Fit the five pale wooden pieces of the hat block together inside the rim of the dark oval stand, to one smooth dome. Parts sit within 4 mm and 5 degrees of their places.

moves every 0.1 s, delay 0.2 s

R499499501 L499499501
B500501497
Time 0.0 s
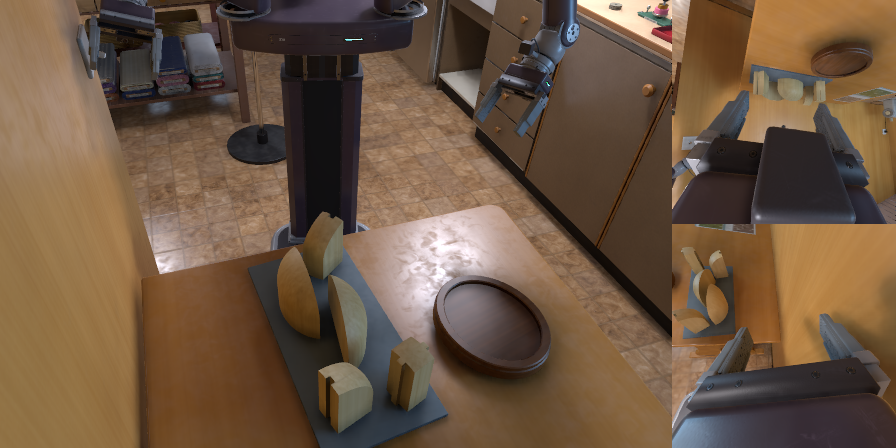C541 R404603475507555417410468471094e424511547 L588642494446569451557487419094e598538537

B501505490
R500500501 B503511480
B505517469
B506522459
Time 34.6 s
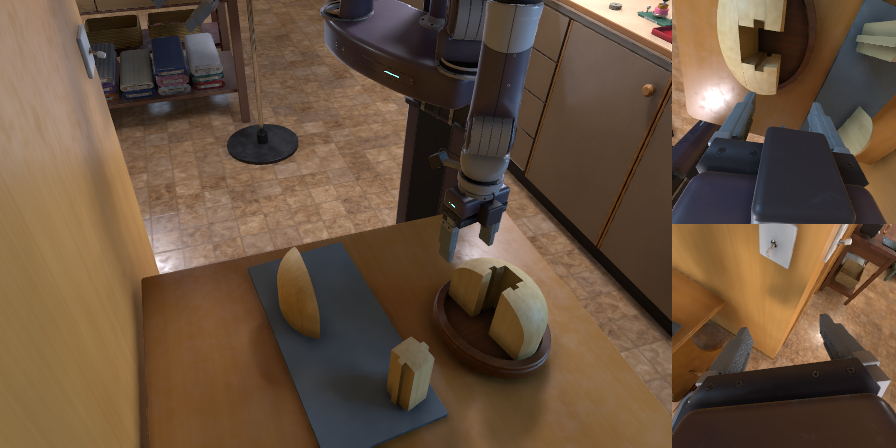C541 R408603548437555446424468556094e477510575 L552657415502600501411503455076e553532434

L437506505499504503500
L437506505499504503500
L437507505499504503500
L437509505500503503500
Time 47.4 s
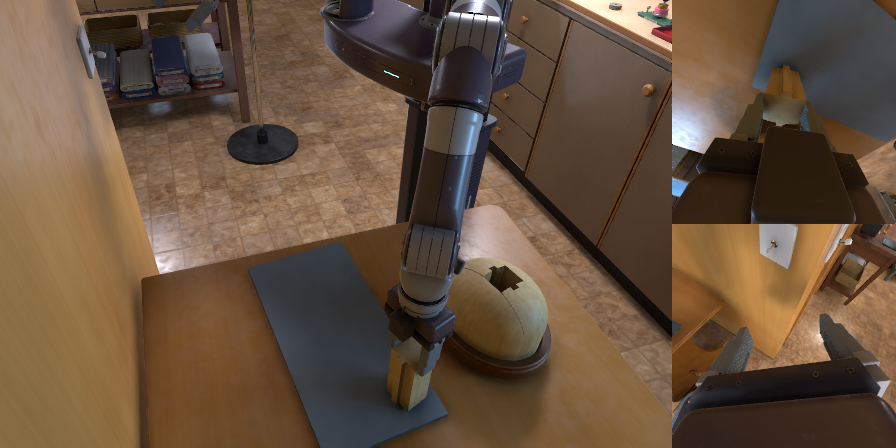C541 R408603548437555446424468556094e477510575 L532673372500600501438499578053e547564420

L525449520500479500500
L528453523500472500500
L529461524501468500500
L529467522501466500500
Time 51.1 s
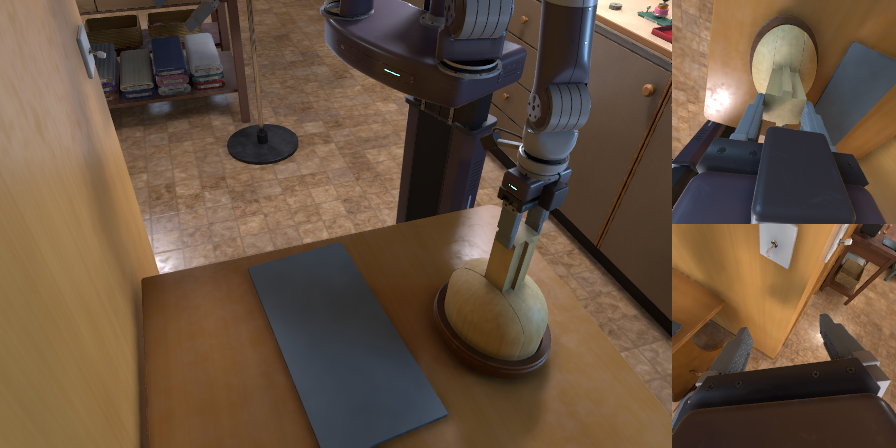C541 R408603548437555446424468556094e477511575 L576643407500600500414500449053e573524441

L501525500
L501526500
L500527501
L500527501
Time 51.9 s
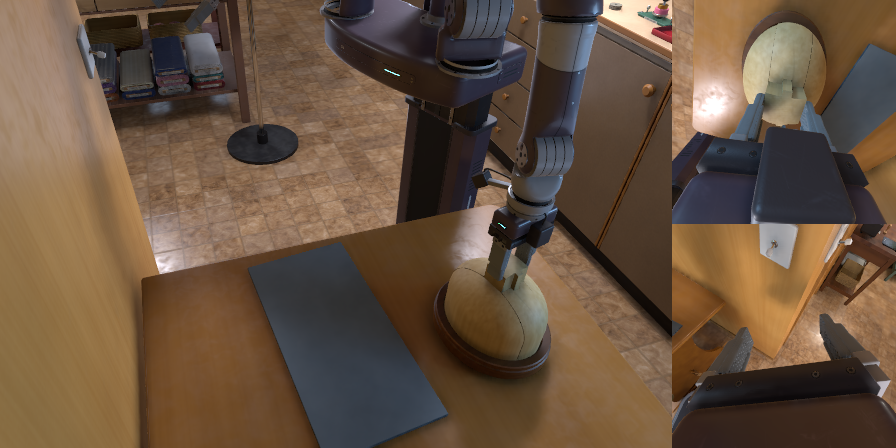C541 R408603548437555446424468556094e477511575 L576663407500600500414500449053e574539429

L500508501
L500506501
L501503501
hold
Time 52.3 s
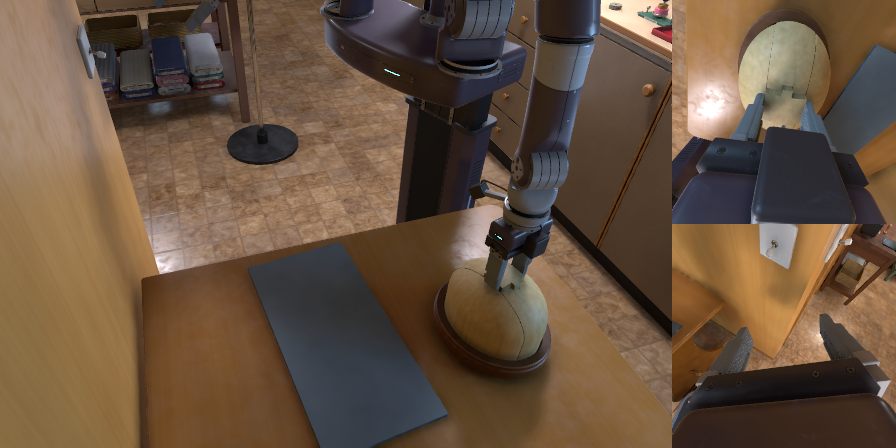C541 R408603548437555446424468556094e477511575 L576667407500600500414500449053e575542428

L500500501
hold
L501499501
hold
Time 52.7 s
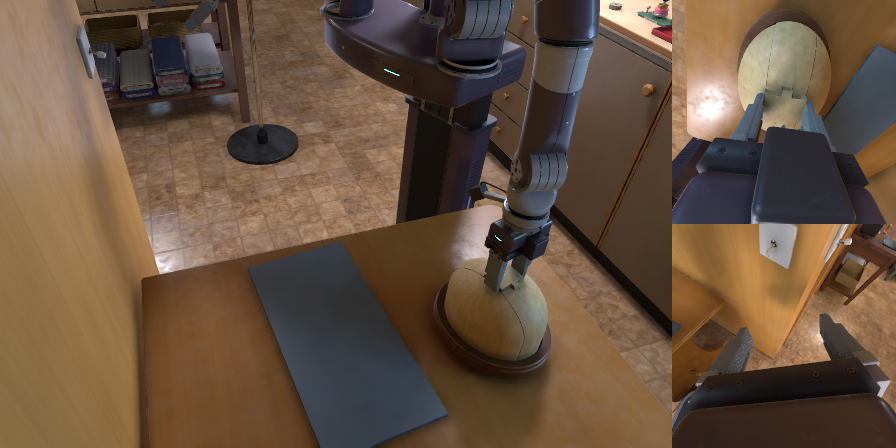C541 R408603548437555446424468556094e477511575 L576668407500600500414500449053e574543427

hold
hold
L500499500500500500524
hold
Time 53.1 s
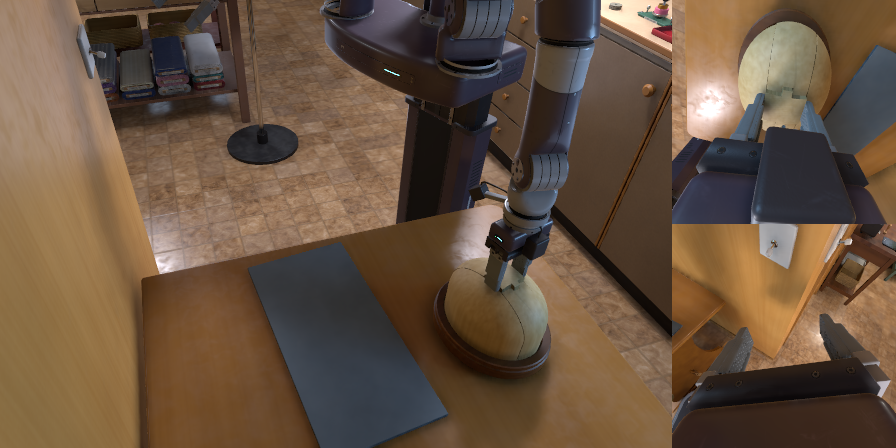C541 R408603548437555446424468556094e477511575 L576668407500600500414500449053e575543427

hold
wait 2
L500492502
L500481503498500500500
L500469506494500500500
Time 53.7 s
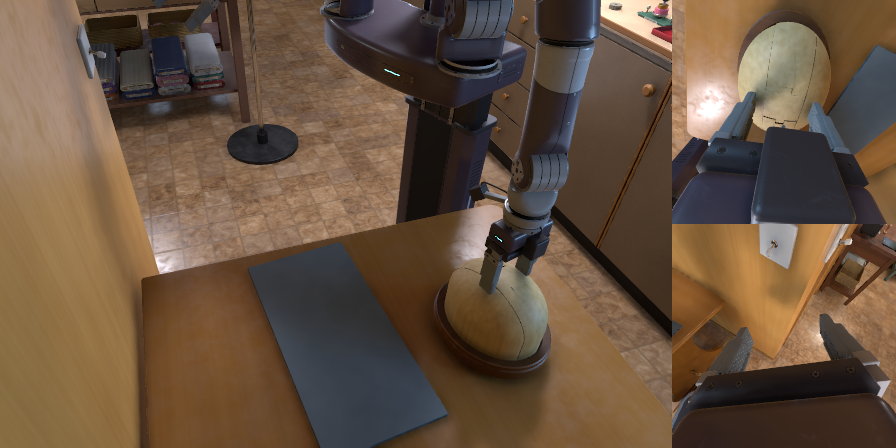C541 R408603548437555446424468556094e477511575 L576667407500600500414500449077e575542428

L500460510490500499500
Re499500500 L499459512487500499500e497464539
L499463512486501499500
L499470512488500499500
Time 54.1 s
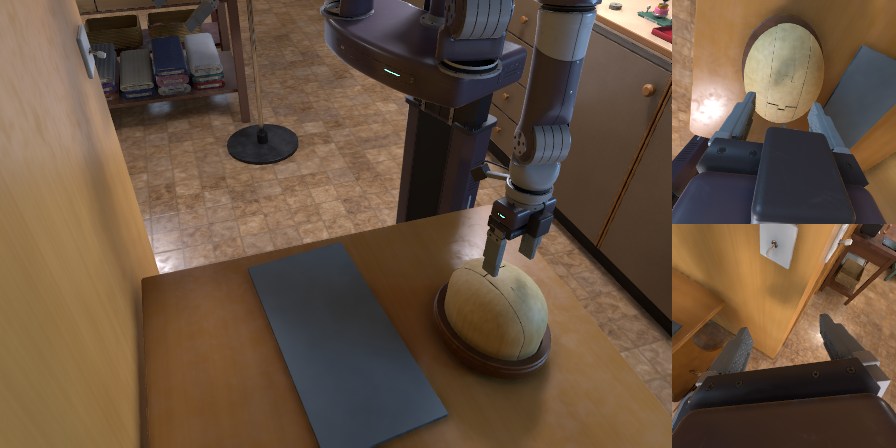C541 R408603548437555446424468556094e477510575 L576654409501599489414495449077e574528439

L500479509491500500500
L501488505494500501500
L501495502e498507534
L500499500500500500500e496510530
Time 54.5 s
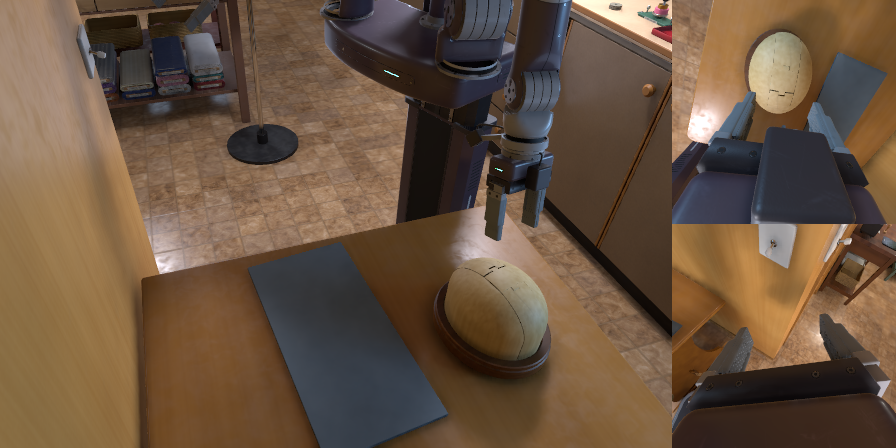C541 R408603549437555446424468556094e477510575 L575643413502596473414488451077e573521451

Le496512529
Le496511530
hold
hold
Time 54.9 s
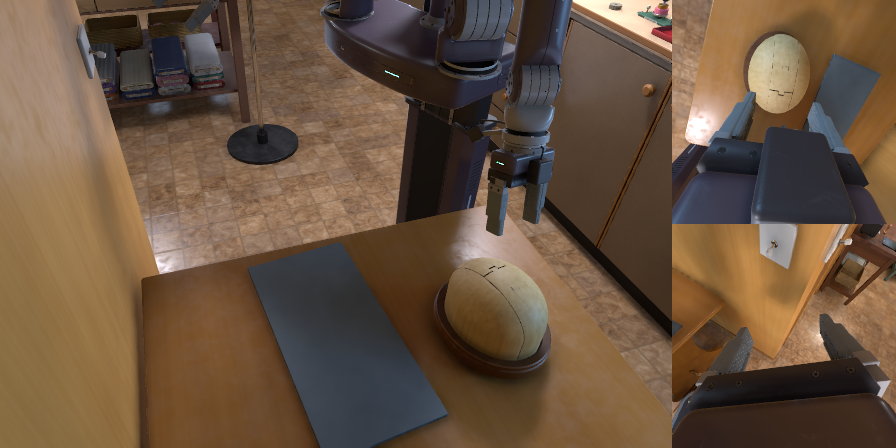C541 R408603548437555446424468556094e477510575 L576643413502596472414487451077e573521451

L500499501
hold
hold
hold
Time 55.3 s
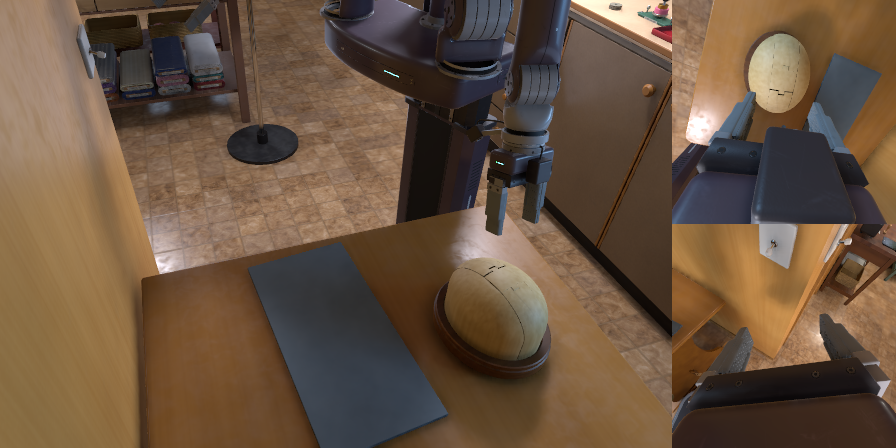C541 R408603548437555446424468556094e477510575 L575642414502596472414488451077e572521451

hold
hold
hold
hold
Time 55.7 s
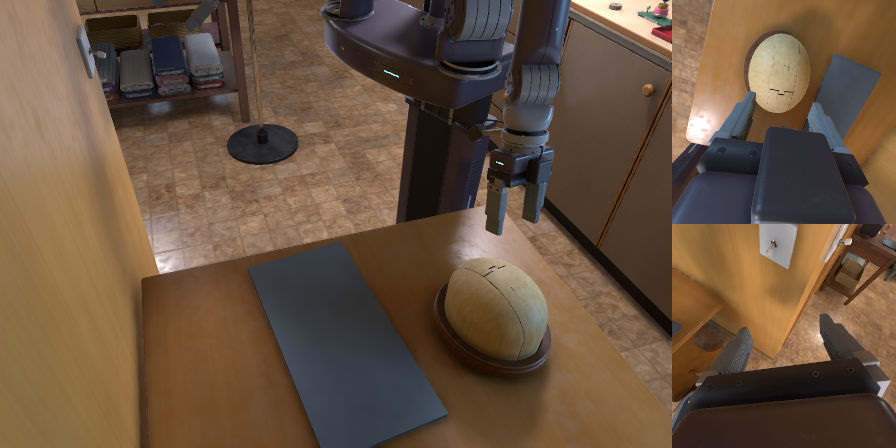C541 R408603548437555446424468556094e477510575 L575642414502596473414488451077e572521451

hold
hold
hold
hold
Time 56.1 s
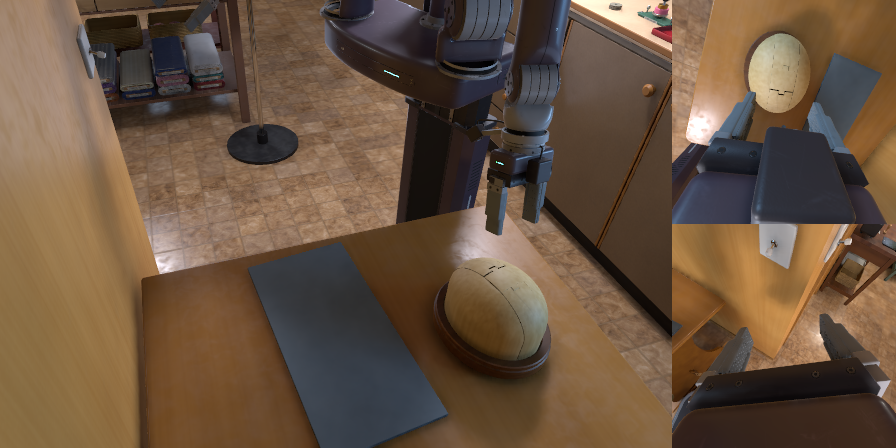C541 R408603548437555446424468556094e477510575 L575642414502596473414488451077e572521451

done
